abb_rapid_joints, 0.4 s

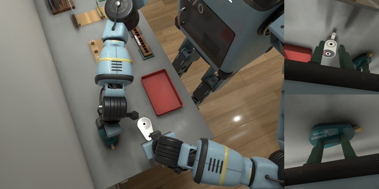R joints 81 -14 -97 43 63 -70 73, 540 87 39, 27 -4 -96, 15 99 0, 41. L joints 61 53 -69 103 81 -73 -54, 408 223 63, -5 -33 -94, 99 -15 0, 34. Torso joints 507. Base. Camera 530 331 856, -21 -34 -92, -85 53 0
T_ROB_R: MoveAbsJ [80.9,-13.7,-96.6,43.3,62.6,-70.0,73.1], vmax, fine, tool0;
T_ROB_R: g_MoveTo 41.1;
T_ROB_L: MoveAbsJ [61.2,52.6,-68.6,103.5,81.4,-73.2,-54.0], vmax, fine, tool0;
T_ROB_L: g_MoveTo 34.3;
Set_torso [506.9];
Set_base [0.0,0.0,0.0];

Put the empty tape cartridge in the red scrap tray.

T_ROB_R: MoveAbsJ [81.4,-12.9,-96.1,44.9,62.7,-70.6,73.6], vmax, fine, tool0;
T_ROB_R: g_MoveTo 30.9;
T_ROB_L: MoveAbsJ [61.7,52.8,-68.3,104.0,81.4,-73.5,-53.7], vmax, fine, tool0;
Set_torso [505.0];
Set_base [0.0,0.1,0.0];
